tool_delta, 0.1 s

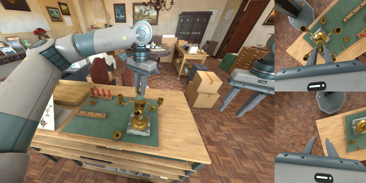R 391 296 259, 0 100 0, -85 0 52, 46. L 15 289 379, 0 100 0, -74 0 67, 25. Base. Camera 1444, 0 60 80, 100 0 0

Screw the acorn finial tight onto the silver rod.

R500500500 L501500501500500558475 B500500500
